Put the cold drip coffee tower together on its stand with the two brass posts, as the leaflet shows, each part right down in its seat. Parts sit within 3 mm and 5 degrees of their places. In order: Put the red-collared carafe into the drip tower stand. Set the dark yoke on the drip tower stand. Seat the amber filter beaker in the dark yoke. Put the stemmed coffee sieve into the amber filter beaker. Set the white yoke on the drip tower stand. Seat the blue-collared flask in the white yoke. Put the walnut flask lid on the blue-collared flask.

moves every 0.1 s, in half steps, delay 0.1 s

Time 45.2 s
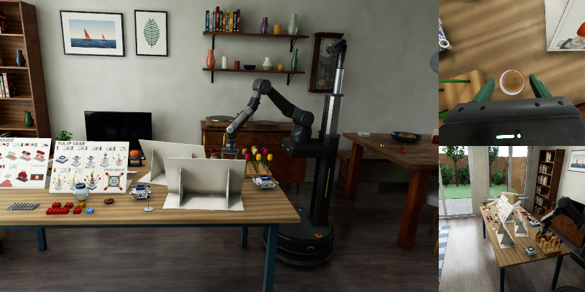C515 R520661720493588454401500516076e572529754

R502498501500500500467
hold
hold
hold
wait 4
R502476501
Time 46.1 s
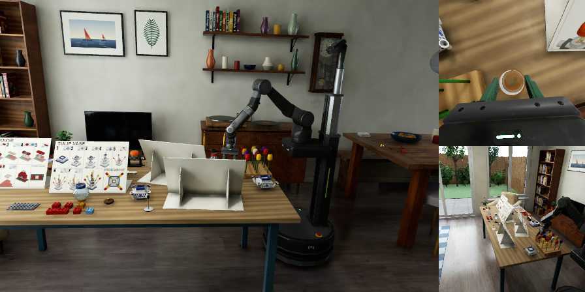C515 R520661720493588454401500516055e572529754

R501450503
R497424510
R490408520500502500500
R482402533500504500500
R476404546500504500500
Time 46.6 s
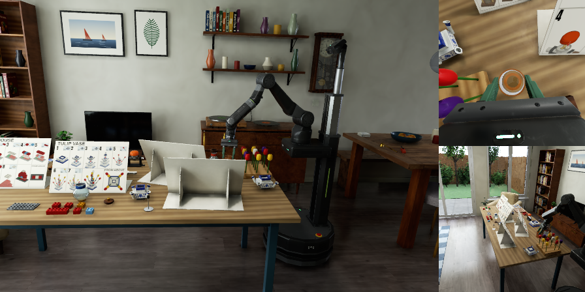C515 R519644722492588454401500517055e578519757

R471408555500506500500
R469410556500506500500
R467414559500506500500
R463422567500508500500
R457450579499510502500
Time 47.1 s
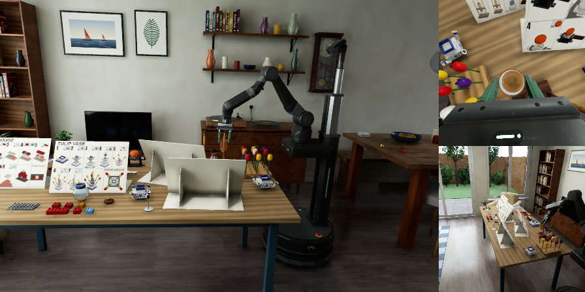C515 R510621737490588454402500522055e586507768

R450480589499512502500
R448496593500514500500
R450502589500512500500
R463516567500510500500
R479532543500506500500
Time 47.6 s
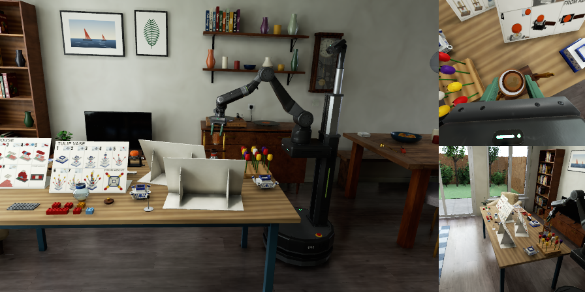C515 R497617760485588455405500532055e582509779

R491538518
R499536506
R502520501
hold
hold
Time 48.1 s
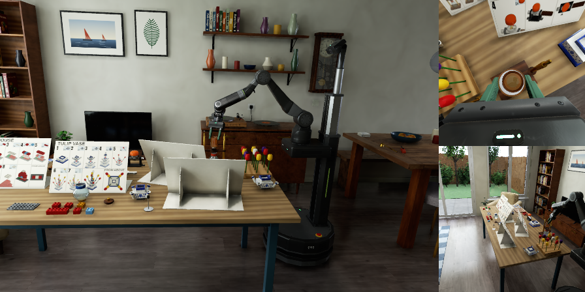C515 R494625764484588456406500534055e576514782

R503498499
hold
R501502498
R503506499
R502508501
R502506501
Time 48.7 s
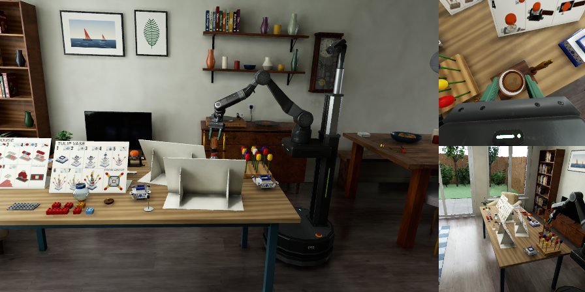C515 R494627764484588456406500534055e576515782

R502506501
R503508499
R503508499
R502508501
R502508501
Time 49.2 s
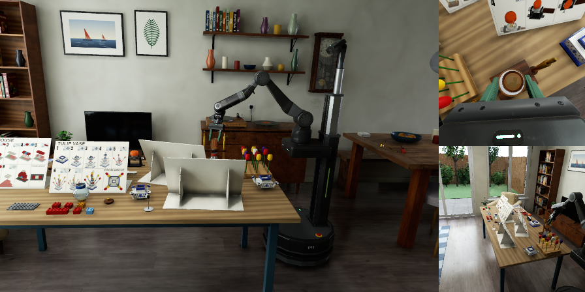C515 R494629764484588456406500534055e575516782

R502508501
R503508499
R503506499
hold
R502500501
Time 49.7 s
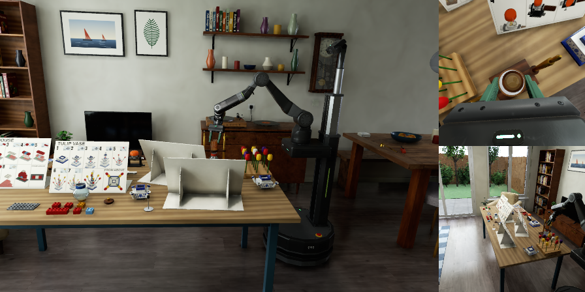C515 R494631764484588456406500534055e574518782

hold
hold
R502500501500502500515
hold
hold
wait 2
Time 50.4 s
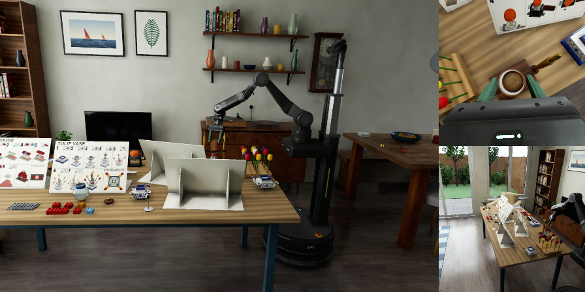C515 R494632764484588456406500535070e574518782

hold
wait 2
R505478509
R510454520
R517428535
R520412545500500500464
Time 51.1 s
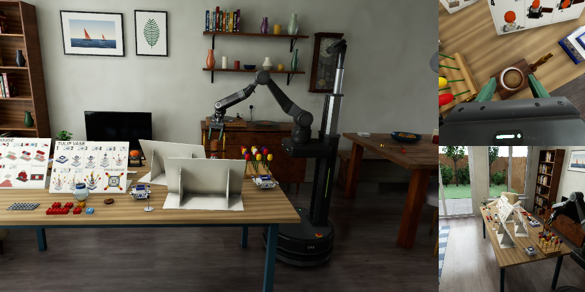C515 R496625767484588456406500535070e576515783

R532408549500504500500
R550416544500508500500
R576440532498518499500
R596466522498526499500
R608482516500530500500
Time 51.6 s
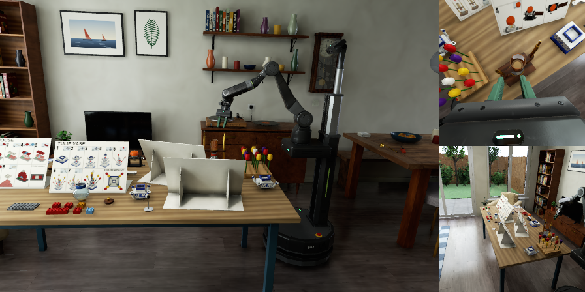C515 R509606778479588457410500544034e592499789

R610486516499532502500
R608488515499532502500
R608490515500532500500
R607490514500532500500
R600490513497528501500
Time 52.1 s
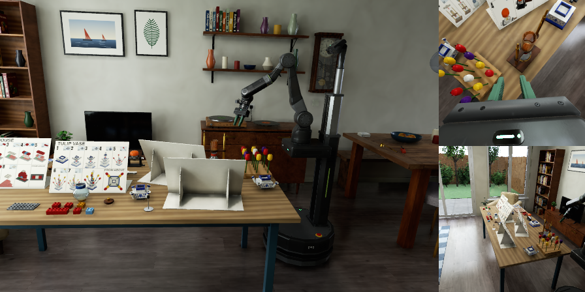C515 R538602782466587464427500569034e618485789

R577492511499522502500
R552494507500516500500
R525498503
hold
hold
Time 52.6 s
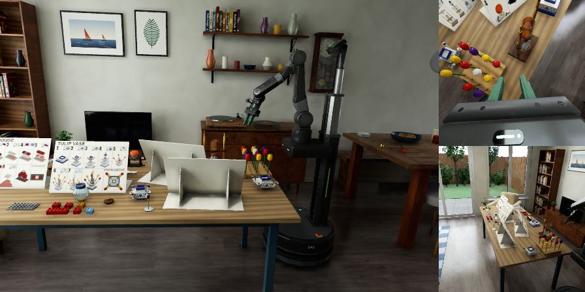C515 R553601785460586469439500579034e636480788

hold
hold
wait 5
B498503498
B497507496
R502498496 B495511494
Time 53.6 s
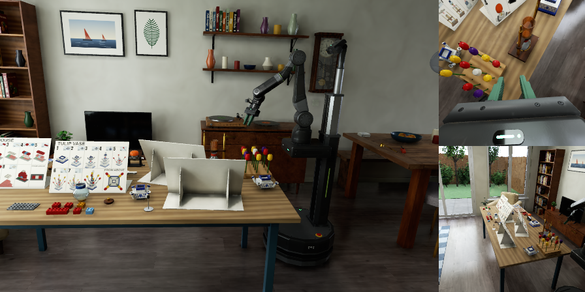C515 R553601785460587469438500579034e636480788

B493514492
B491517489
B490521487
B488525486
B487528484
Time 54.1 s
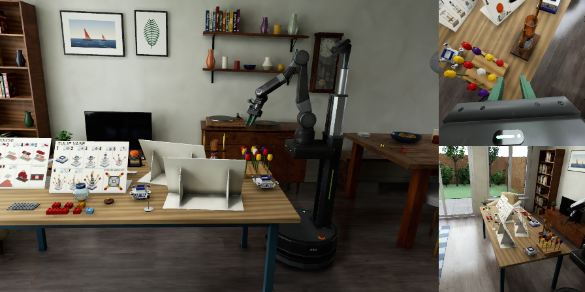C515 R557601781459586470441500581034e640480782

B485531481
B484534479
B482537478
B481540477
B480543475
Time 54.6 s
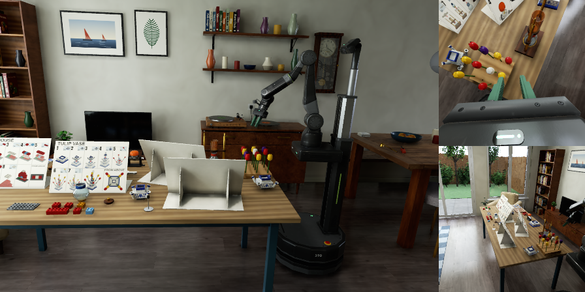C515 R566601772457586473447500585034e649480767

B479546472
B477549471
B476552470
B475554468
B474556466
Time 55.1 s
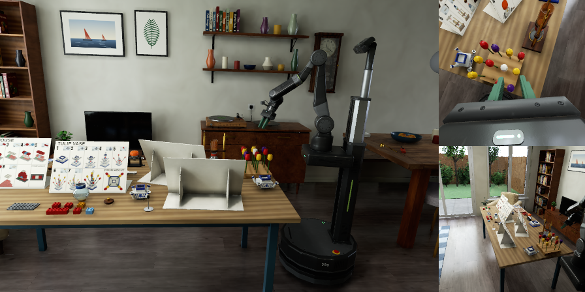C515 R578601759455586478456500590034e660480745

B473558466
B473560465
B472562463
B471564462
B470565462
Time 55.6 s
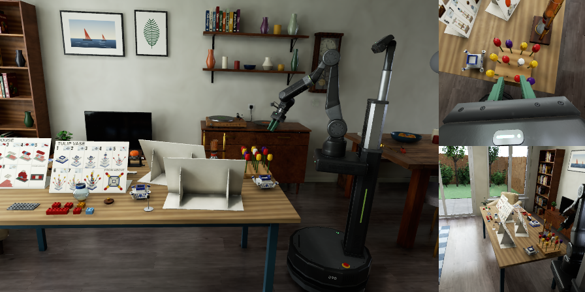C515 R591601740452586484468500595034e670480716

B470566461
B469568460
B469569460
B469569459
B469569459
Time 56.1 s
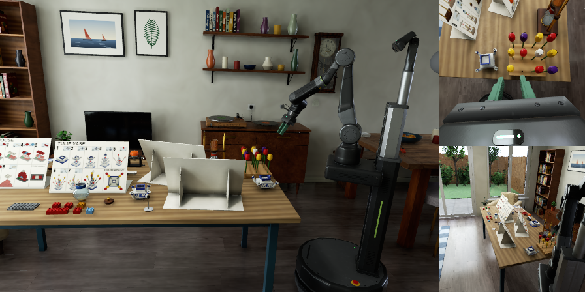C515 R602601718451586491483500598034e677480682

B468570459
B468571459
B468571458
B469570459
B469569459
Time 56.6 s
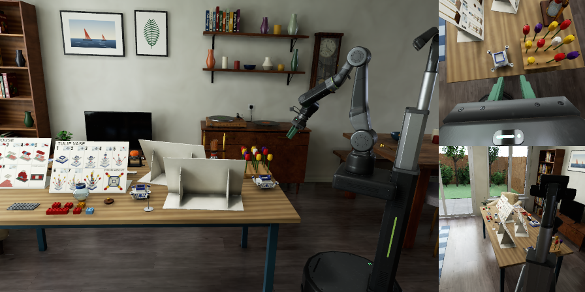C515 R610601692450586499498500600034e679480645

B469569459
B469568460
B469567461
B470566461
B471565461
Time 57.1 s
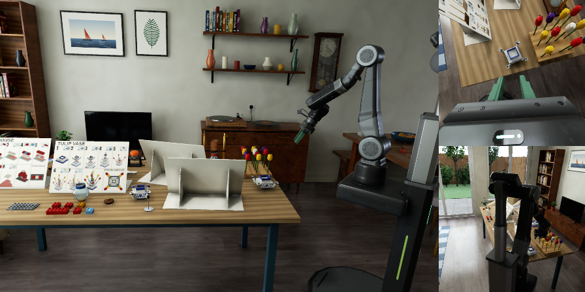C515 R614601666450586507513500599034e675480610

B471563463
B472561464
B473560465
B474558466
B474555467
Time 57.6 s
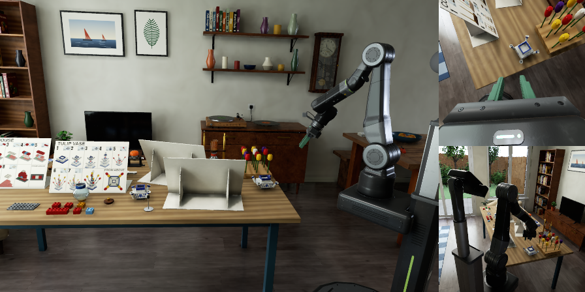C515 R615601643452586514527500596034e667480578

B475553468
R502500501 B476551470
B478548472
B479545473
B480542475
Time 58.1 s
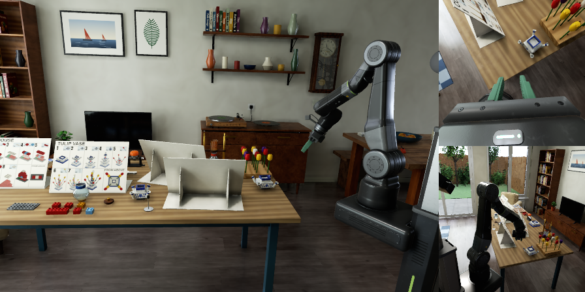C515 R612601623454586519538500593034e657480553

B481540477
B483537478
B484533480
B486530482
B487527484
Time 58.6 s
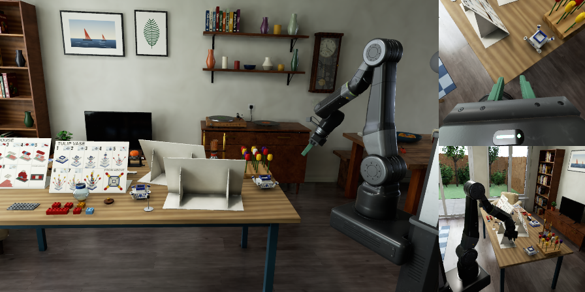C515 R609601608455587523546500589034e648480535

B489524486
B490520488
B492516490
B494512492
B496509495
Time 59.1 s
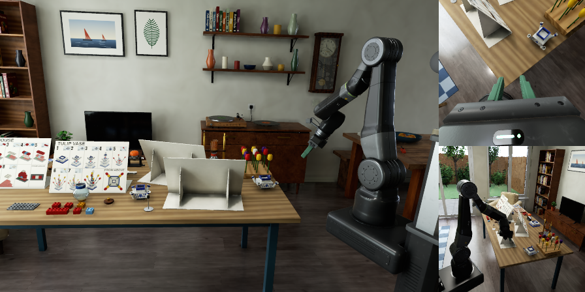C515 R607601600457586525550500587034e642480524

B497506497
hold
B500503499
B501507498
B502512497
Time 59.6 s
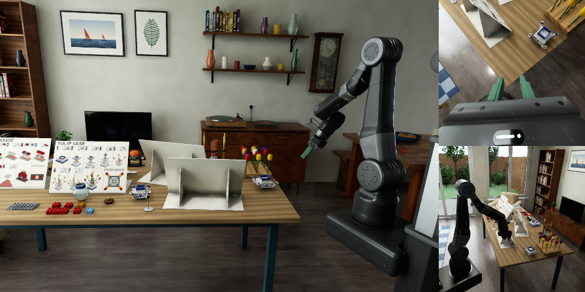C515 R606601598457586526551500586034e640480522

B503518496
B505523495
B506528493
B506532492
B506536491
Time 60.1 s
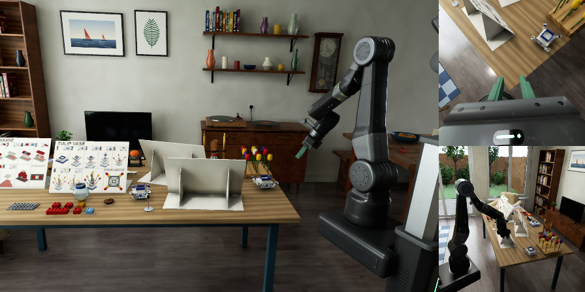C515 R598601597457586526553500585034e630480520

B508541490
B509545489
B510549488
B510553488
B511556487
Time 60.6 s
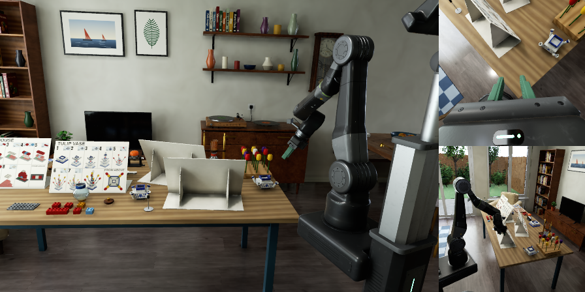C515 R580601593458586528556500583034e609480515

B511559486
B512562484
B513566484
B514568484
B514569483
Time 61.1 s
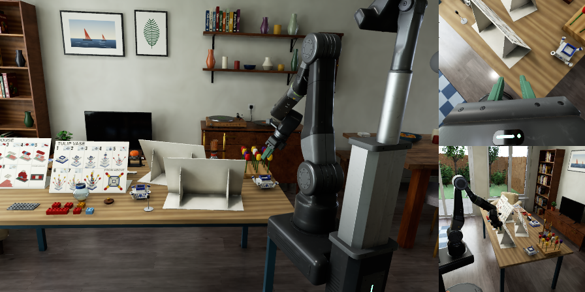C515 R554601589460586530560500580034e579480510

B514571483
B514572483
B514573482
B515574482
B515575482
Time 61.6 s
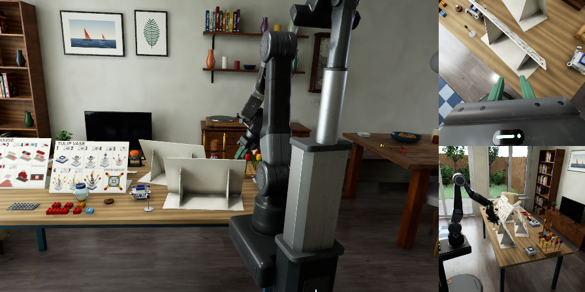C515 R522601586462586533565500576034e542480505

B515574482
B514573482
B514573483
B514572483
B514570483
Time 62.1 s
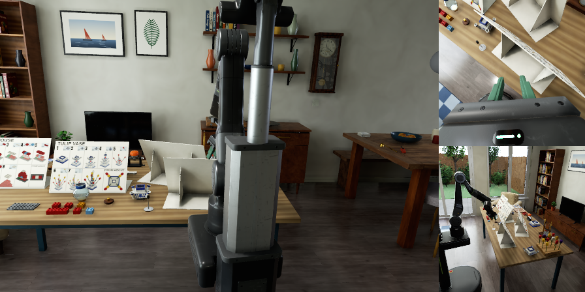C515 R490601585464586535570500571034e504480503

B514568483
B513566484
B513564485
B512561485
B511558486
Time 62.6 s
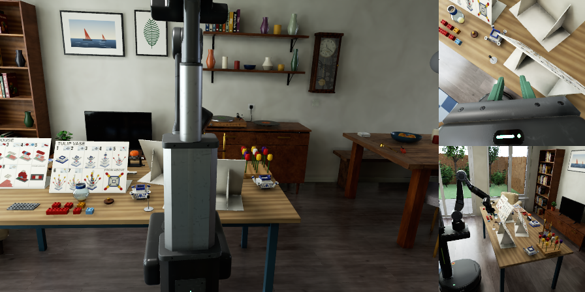C515 R460601586467587537574500567034e469480504

B510554487
B510550488
B509547488
B508543490
B507538491
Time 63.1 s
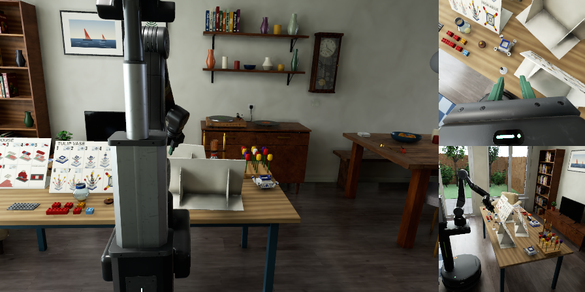C515 R436601589468587539578500563034e442480506

B507534492
B506529493
B504524494
B503519495
B503515496
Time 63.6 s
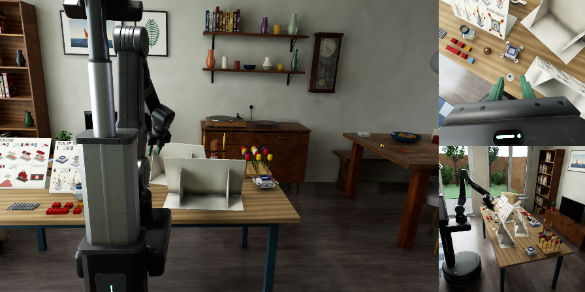C515 R422601591470587540579500561034e425480507

B502510498
hold
hold
hold
hold
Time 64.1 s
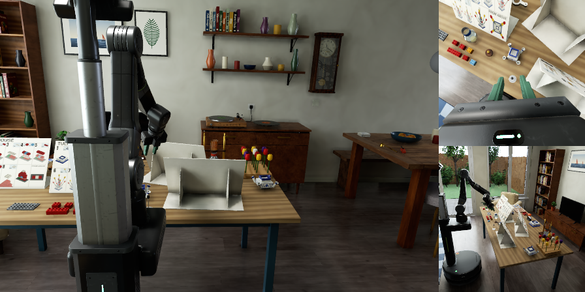C515 R419601591470587540580500560034e421480508

hold
R498520499
R498546499500502500500
R496574500
R494590499500504500500
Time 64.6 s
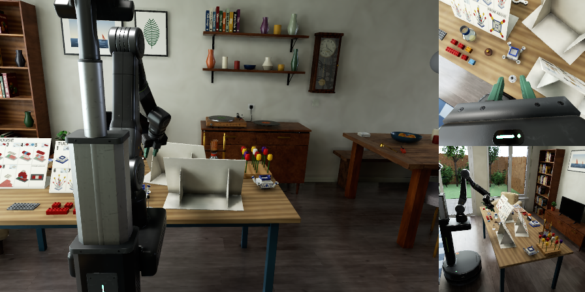C515 R419606591470586540580500560034e421481512

R494596499500504500500
R494592499500504500500
R496584498
R496576498500502500500
R496568498500504500500
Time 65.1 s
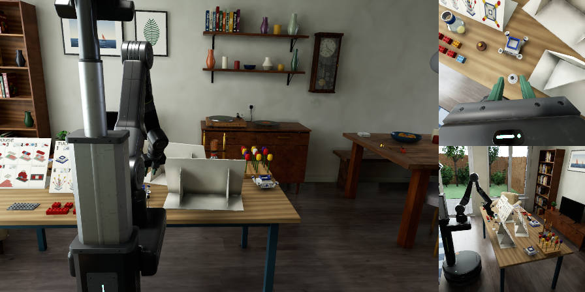C515 R417630591471587541582500557034e424490537

R496564498
R496558498
R496550498502502501500
R496538498
R499526497
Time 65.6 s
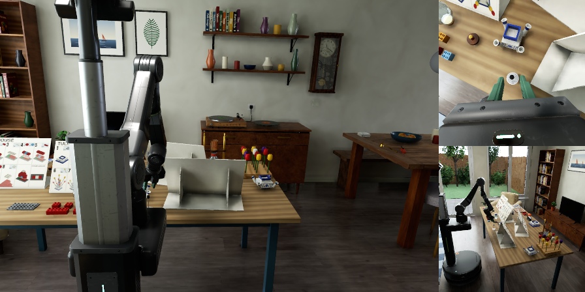C515 R416647592472587542583500555034e429503555

R499512497
R499502497500500500500
hold
hold
hold
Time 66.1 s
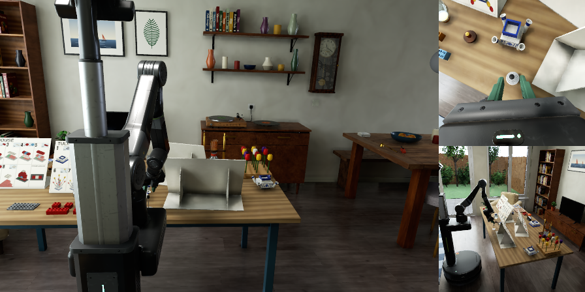C515 R416651591473587542584500555034e431506558

R496510503
R495522506
R492530507
R494530508
R495526506
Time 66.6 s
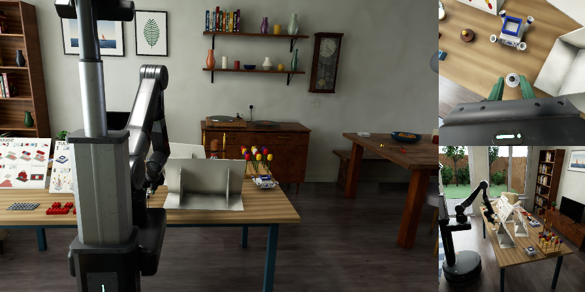C515 R415656593473587542584500555034e432510562

R496518505
R497508501
R498502499
hold
R499498497500500500466
hold
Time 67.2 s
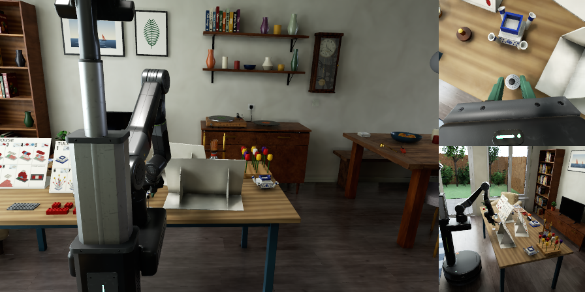C515 R414659594472586542584500555034e433514566

hold
hold
R500500500
hold
hold
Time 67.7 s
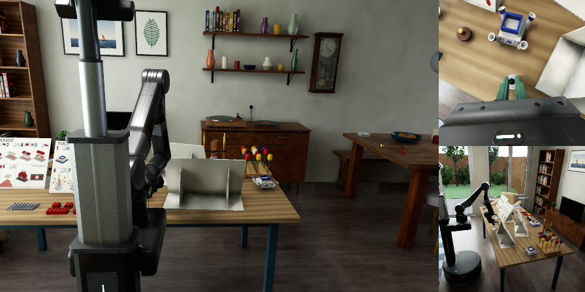C515 R414659594472587542584500555012e433514566

hold
R498486499
R498470499
R497454496
R490446497500498500500
